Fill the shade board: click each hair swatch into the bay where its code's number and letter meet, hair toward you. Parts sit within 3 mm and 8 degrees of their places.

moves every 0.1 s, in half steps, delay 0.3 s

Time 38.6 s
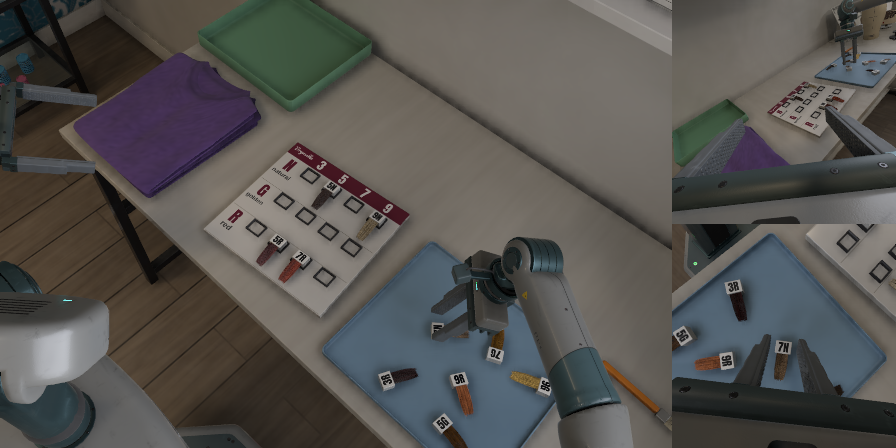C557 R552762368462592502506500600042e583698282 L399709436592534518514514402128e313758385

R503542500
R503534500
R501518498
R501508498502500501460
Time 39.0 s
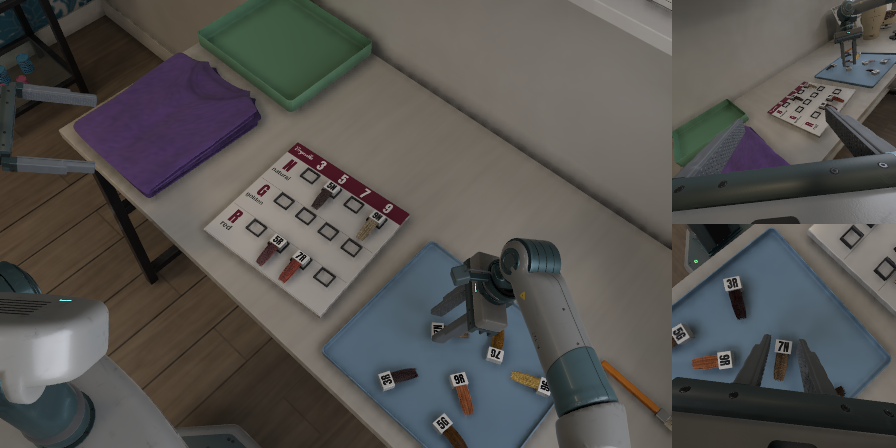C557 R552766368463593501505501600042e583700283 L399709436592534518514514402128e313758385

R500502497502500501460
R501500498500500500460
R501500498500500500490
R500500497500500500490
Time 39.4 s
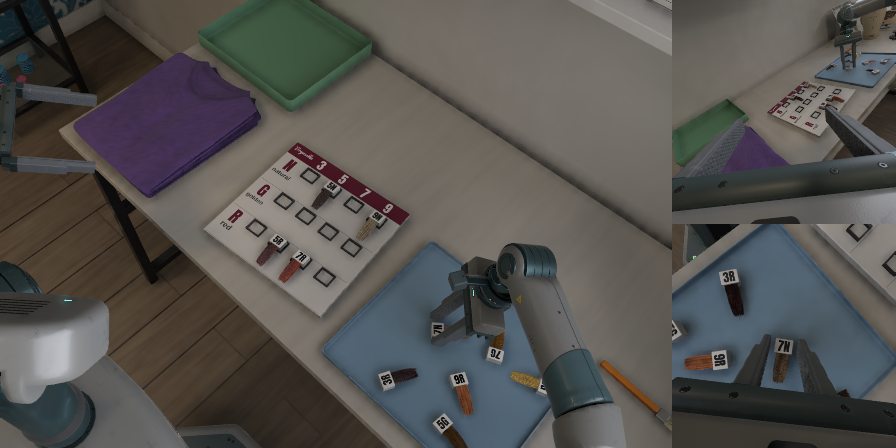C557 R552769368463593501504500600029e583701283 L399709436592534518514514402128e313758385

R500500497500500500490
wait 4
R500480497
R498460499500502500500
R494446508500508500500
R489442519500518500500
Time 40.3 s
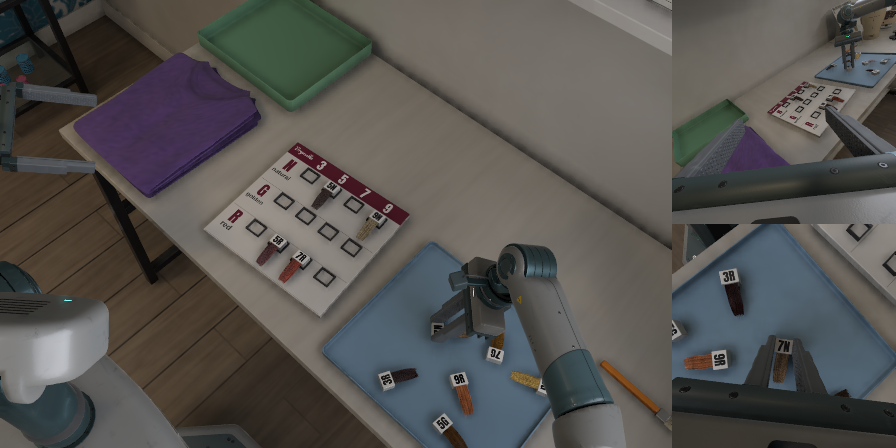C557 R552769368463593501504500600027e583701283 L399709436592534518514514402128e313758385

R479448537500534500500e498472513
R468454556502550501500e497470522
R457464580502570501500
R447474600502586501500
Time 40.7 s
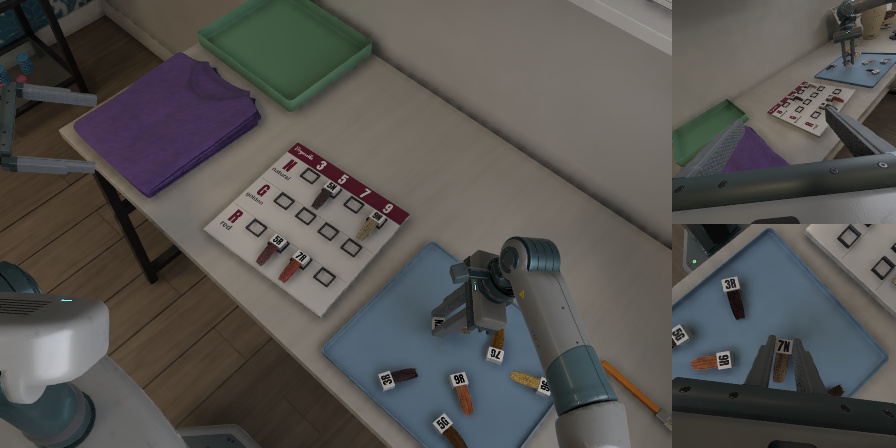C557 R552762369463593502508501600027e583698283 L399709436592534518514514402128e313758385

R439484611502598501500
R438490617503604500500
R437494619503606500500
R437496619503606500500
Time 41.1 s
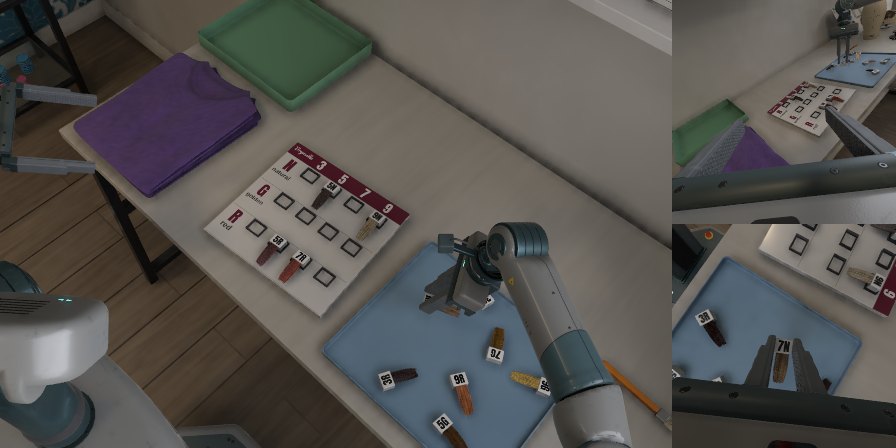C557 R546757380466593513539501592027e582694287 L399709436592534518514514402128e313758385

R437496619503606500500
R438498617503606500500
R438500617503608500500e430472636
R439500619503608500500e415472643 Le502500501
